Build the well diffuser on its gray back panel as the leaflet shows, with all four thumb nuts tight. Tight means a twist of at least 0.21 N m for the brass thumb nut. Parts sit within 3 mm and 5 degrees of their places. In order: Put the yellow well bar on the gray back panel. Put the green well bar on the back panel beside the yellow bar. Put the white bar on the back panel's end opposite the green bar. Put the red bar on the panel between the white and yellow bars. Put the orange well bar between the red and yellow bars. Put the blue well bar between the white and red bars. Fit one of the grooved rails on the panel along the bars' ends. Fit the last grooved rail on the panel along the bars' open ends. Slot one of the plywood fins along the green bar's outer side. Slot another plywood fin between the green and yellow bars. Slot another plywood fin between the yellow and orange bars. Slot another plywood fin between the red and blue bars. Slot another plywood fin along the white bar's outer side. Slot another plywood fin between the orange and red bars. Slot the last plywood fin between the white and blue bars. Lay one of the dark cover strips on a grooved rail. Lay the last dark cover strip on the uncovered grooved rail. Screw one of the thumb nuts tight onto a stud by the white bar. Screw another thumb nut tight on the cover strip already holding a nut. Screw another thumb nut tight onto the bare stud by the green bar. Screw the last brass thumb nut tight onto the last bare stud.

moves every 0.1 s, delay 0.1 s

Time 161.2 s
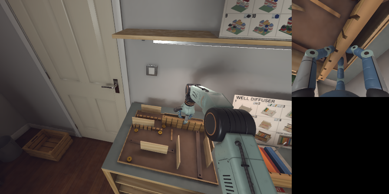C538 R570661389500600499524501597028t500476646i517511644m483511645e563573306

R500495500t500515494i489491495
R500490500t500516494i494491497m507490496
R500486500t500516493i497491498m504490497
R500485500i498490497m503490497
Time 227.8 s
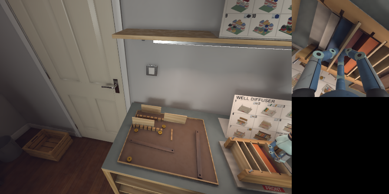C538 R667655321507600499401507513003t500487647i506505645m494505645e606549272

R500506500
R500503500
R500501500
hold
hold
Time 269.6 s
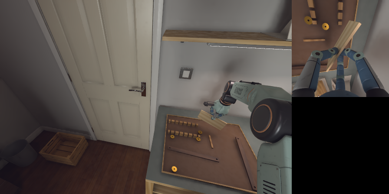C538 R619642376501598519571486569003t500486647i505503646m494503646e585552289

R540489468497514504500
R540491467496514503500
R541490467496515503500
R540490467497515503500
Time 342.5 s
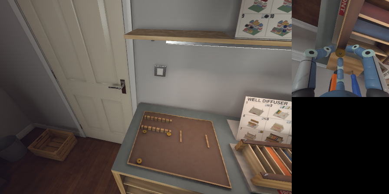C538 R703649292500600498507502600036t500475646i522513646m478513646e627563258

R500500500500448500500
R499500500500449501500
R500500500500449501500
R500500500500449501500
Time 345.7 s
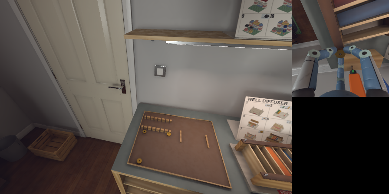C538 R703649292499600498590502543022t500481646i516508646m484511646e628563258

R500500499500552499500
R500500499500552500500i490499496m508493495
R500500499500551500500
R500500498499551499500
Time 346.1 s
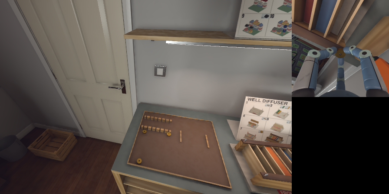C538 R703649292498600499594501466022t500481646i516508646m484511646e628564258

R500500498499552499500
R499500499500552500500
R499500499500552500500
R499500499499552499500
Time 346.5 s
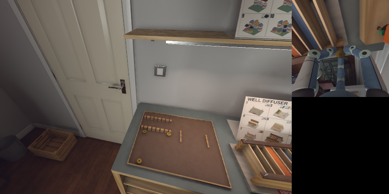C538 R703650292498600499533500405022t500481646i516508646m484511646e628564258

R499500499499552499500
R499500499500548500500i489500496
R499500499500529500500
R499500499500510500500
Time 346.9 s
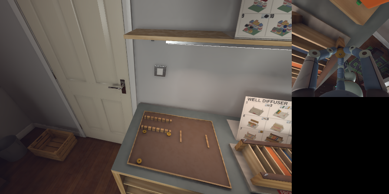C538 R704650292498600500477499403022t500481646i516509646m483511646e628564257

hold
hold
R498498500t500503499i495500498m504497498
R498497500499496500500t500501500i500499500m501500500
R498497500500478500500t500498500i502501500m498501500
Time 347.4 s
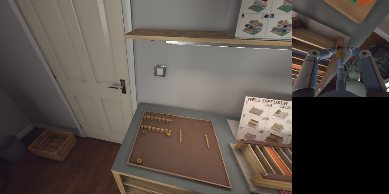C538 R703649292498600500478499403023t500481646i516509646m483511646e628563257

R499498500500458501500t500496500i503502500m496502500
R499499499500450501500
R500501500500448501500m498501500
R500500500500448500500
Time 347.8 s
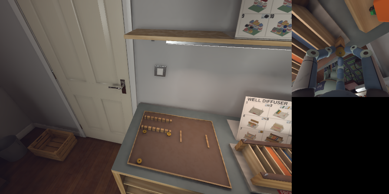C538 R703649292498600499538500407030t500477646i519511646m480512646e628563258

R500500500500448500500i501500500
R500500500500448501500t500499500i502501500m499500500
R500500500500448501500t500498500i503502500
R500500500500448501500
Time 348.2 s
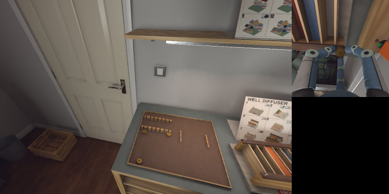C538 R703649292499600498596501472033t500476646i521512646m479513646e628563258

R500500500500449501500i502501501m499500501
R500500500500449501500
R500500500500448501500
R500500500501449501500
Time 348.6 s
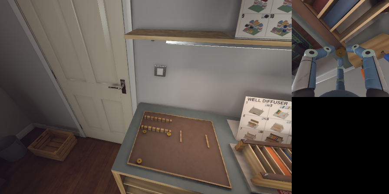C538 R703649292499600497592502539036t500474646i523513647m478513647e628563258

R500500500501448501500
R500500500500449500500
R500500500500449500500
R500500500500449501500
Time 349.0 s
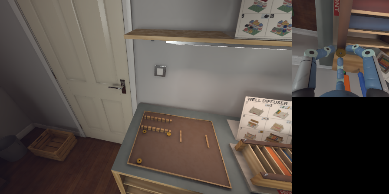C538 R703649292500600498528502596036t500474646i523513647m478513647e627562258

R500500500500448501500
R500500500500449501500
R500500500500449500500
R500500500500448500500
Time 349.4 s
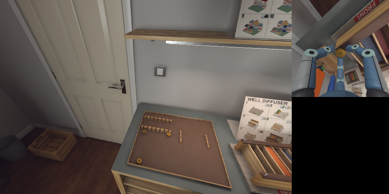C538 R703649292500600499459501591036t500474646i523513647m478513647e627562257

R499500500500449501500
R500500500500449501500
R500500500500449500500
R500500500500449500500
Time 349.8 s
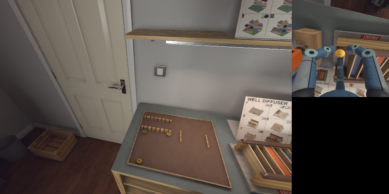C538 R703649292500600499406500535036t500474646i523513647m478513647e627562257

R500500500500452501500
R500500500500471501500
R500500500501490500500
hold
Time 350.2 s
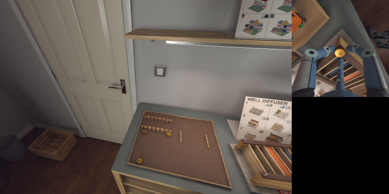C538 R703649292499600499402499481036t500474646i523513647m478513647e627562257

hold
R500501500t500505500i495498500m505497500
R500502501t500510500
R500502501t500504501i495497500m505497500
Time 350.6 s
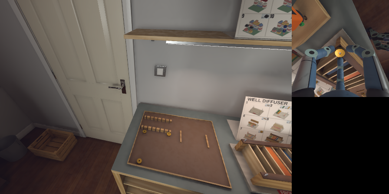C538 R703649292499600500402499480031t500477646i521512647m480512647e627562257

R500501500500504500500t500505500i495497500m505497500
R500500500499522500500t500501499i497498499m501499499
R500500500499541500500t500505498i496498498m505497498
R500501500500550499500t500508496i492496495m509494495
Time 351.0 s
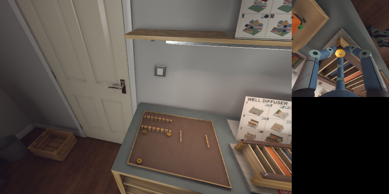C538 R703649292499600499400499503024t500480647i518510647m483510647e628563257

R500500499500552499500t500511495i489495494m511493494
R500500499500551500500t500510496
R500500500500552500500
R499499500499552499500i491494496m510493495
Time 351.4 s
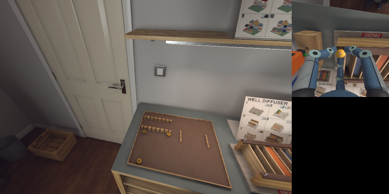C538 R704650292500600499439501579022t500481646i516510646m484510646e627562257

R499499500499552499500
R499500500500552500500
R499500500500552500500
R499499500500551499500
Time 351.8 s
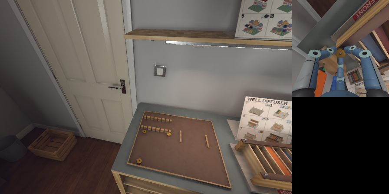C538 R703650292500600498504502600022t500481647i516509646m483510646e627563258

R499500500500552499500
R499500500500551500500
R499500500500551500500
R499500500500551499500
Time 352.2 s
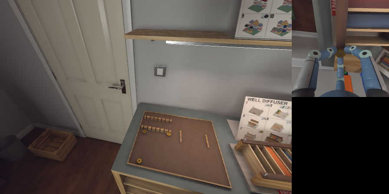C538 R703650292499600498580502559022t500482646i517510646m483510646e628563258

R499500500500551499500
R500500501500552499500
R500500501500552500500
R500500500500551500500
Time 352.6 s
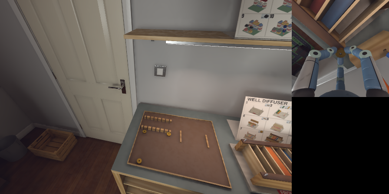C538 R703650292499600498600501495022t500482646i517510646m484510647e628564258

R500500500500552499500m510491494
R500500500500552499500
R500500500500552499500
R500500500500552499500
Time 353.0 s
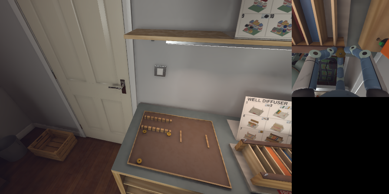C538 R703650292498600499559500419022t500482646i517510646m483509646e628564258

R500500500499552500500
R500500500499551500500
R500500500500548499500
R500500500500530499500
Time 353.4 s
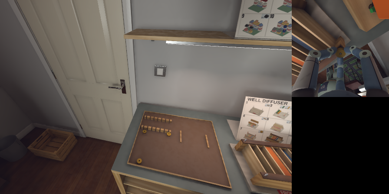C538 R703650292498600499486499401022t500482646i517510646m484509646e628563257

hold
Rt500508497i492495496m508494496
R500500500500500500500t500506497i494496497m506495497
Rt500505498i495497498m505496498
R500498500t500502499i498499499m502498499
R500497500500496500500t500499500i501500500m499500500
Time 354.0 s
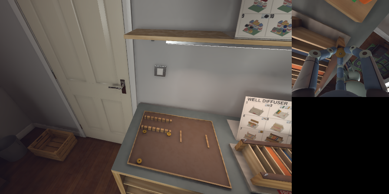C538 R703650292499600499477499403023t500481647i517510646m483509647e628563257

R500498500500478500500t500497500i502501500m497501500
R500498500500459501500t500495500i504502500m496502500
R500499500500450501500t500494500i505503500m495504500
R500501500500449501500m497503500
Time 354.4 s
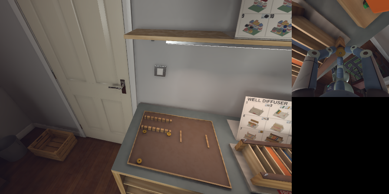C538 R703649292498600499520499402030t500477647i520511647m480511647e628563258

R500500500500449501500t500498500i502501500
R500500500500448501500
R500500500501448501500
R500501500501448501500
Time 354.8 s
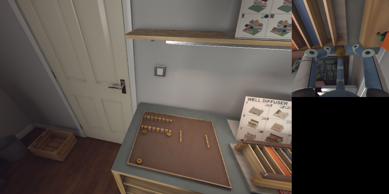C538 R703649292498600498584500445036t500474647i523513647m478513647e628564258

R500500500500449500500
R500500500500449500500
R500500500500449501500
R500500500500448501500
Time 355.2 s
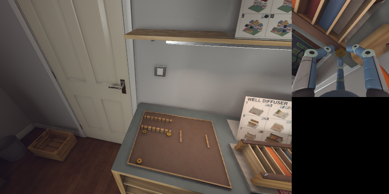C538 R703649292499600498595502530036t500474647i523513647m478513647e628563258

R500500500500448501500
R500500500500448501500
R500500500500448501500
R500500500501449501500
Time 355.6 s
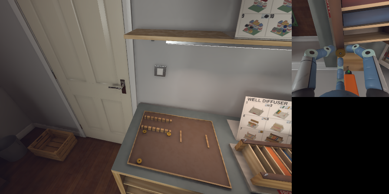C538 R703649292499600498545502589036t500474647i523513647m478513647e628563258

R500500500501449500500
R500500500500448500500
R500499500500448501500
R500500500500448501500
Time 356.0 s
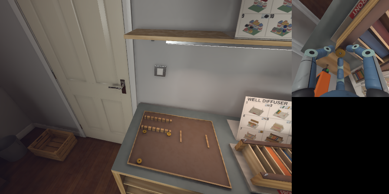C538 R703649292500600499468501595036t500474647i523513647m478513647e627562258

R500500500500449500500
R500500500500449500500
R500500500500449501500
R500500500500449501500
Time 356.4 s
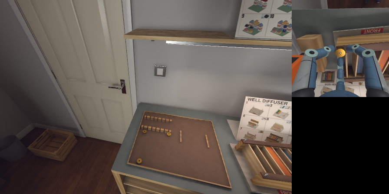C538 R703649292500600499410500544036t500474647i523513647m478513647e628562257

R500500500500449500500
R500500500501452500500
R500500500500470501500
hold
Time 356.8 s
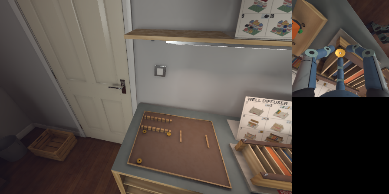C538 R703649292499600500401499484036t500474647i523513647m478513647e628563257

hold
hold
R499501500t500506500i494497500m505497500
R499502500i491495500
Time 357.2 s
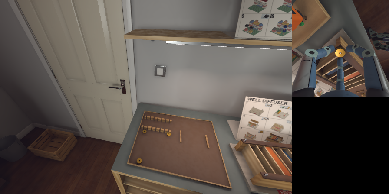C538 R703649292499600499402499480035t500475647i522513647m478513647e628563257

Rt500506500i495497500
R500500499500503500500t500501500i495497500m505497500
R500500500500522499500t500503499i497498498m502499499
R500500500500542499500t500506497i493496496m506497497
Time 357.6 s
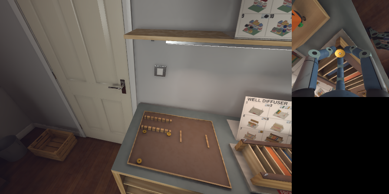C538 R703649292500600499400500503024t500479647i517509647m483511647e627562257

R500500500500550499500t500509496i489495494m509494495
R500500500500551499500t500509496i488495495m509492495
R500500500500552500500i489495495m509492495
R500500500500552500500
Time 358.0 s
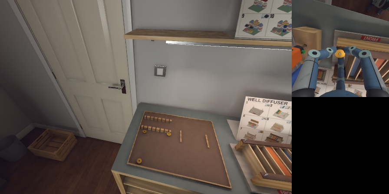C538 R703650292500600499432500573022t500480646i515509646m484510646e627562257

R500500500500552499500m509492495
R500500500500551499500
R500500499500551500500
R500500499500552500500
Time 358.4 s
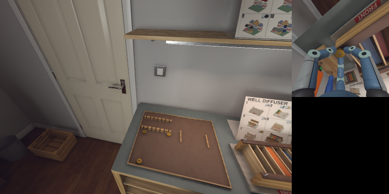C538 R703650292500600499494501600022t500481646i515509646m484510646e627562258

R500500499499552500500
R500500499499551500500
R500500499500551499500
R499500499500552499500
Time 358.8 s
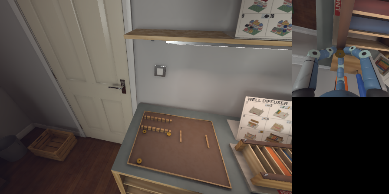C538 R703650292500600498573502568022t500481646i515509646m484511646e627563258

R499500499500552500500m509491495
R499500499500552500500
R499500498500552499500
R499500499500551499500
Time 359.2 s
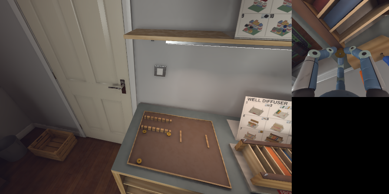C538 R703650292499600498600501505022t500481646i515510646m484511646e628563258

R499500499500552500500
R498500499500552500500i490493495m508490494
R498500499499552500500
R498500499500551500500
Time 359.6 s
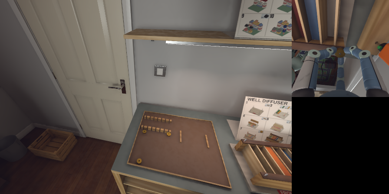C538 R703650292498600498574500432021t500481646i516509646m485510646e628564258

R498500500500551500500
R498500500500551500500
R498500500499552500500
R498500501499548500500
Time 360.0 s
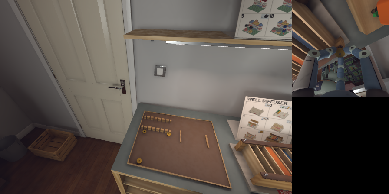C538 R703650291498600499495499400022t500480646i516508646m485510646e628564257

R499500501500530499500i489496495m507490495
R499500501500510500500
hold
hold
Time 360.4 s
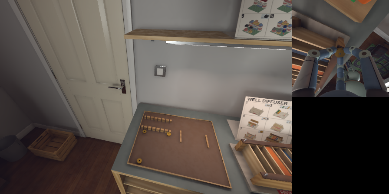C538 R703650292498600499477499403022t500480646i515509646m484509646e628564257

R498498501t500506498i493496497m506493497
R498497501500496500500t500502499i498498499m502498499
R499497501500477500500t500499500i501500500m499501500
R499498501500458500500t500497500i503501500m497502500
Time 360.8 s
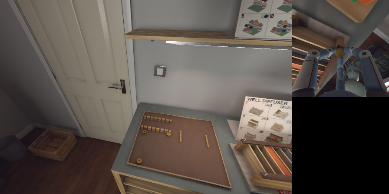C538 R703649292498600499492499400024t500479647i517510647m483510646e628563257

R499499501500450501500t500495500i504502500m496503500
R499500500500448501500
R500500500501448501500t500498500m498501500
R500500500501449501500i502501500m498501500
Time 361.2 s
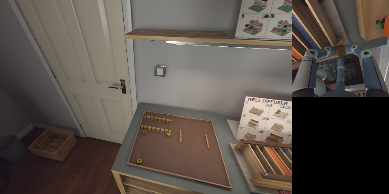C538 R703649292498600499564500423033t500475647i520512647m480512646e628563258

R500500500500449501500
R500500500500448500500
R500500500500448500500t500499500m499500500
R500500500500448501500i501500500
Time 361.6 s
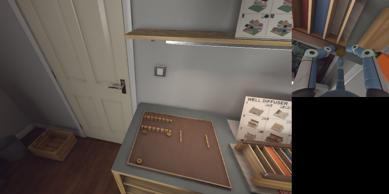C538 R703649292499600498600501501035t500474647i522513647m478513646e628563258

R500500500500448501500
R500500500500448501500
R500500500500448501500
R500500500500448501500
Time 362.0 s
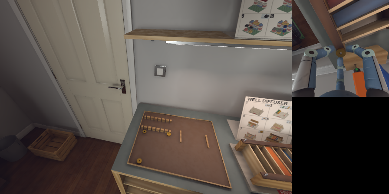C538 R703649292499600498576502565035t500474647i522513647m478513646e628563258

R500500500500449501500
R500500500501449500500
R500500500501448500500
R500500500500449501500
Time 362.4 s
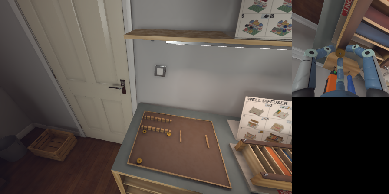C538 R703649292500600499506501600035t500474647i522513647m478513646e627562258

R500500500500449501500
R500500500500448500500
R500500500500449500500
R500500500500448501500
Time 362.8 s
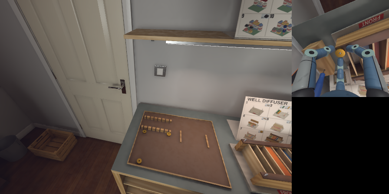C538 R703649292500600499434501575035t500474647i522513647m478513646e627562257

R500500500500449501500
R500500500500448500500
R500500500500449500500
R500500500500452501500
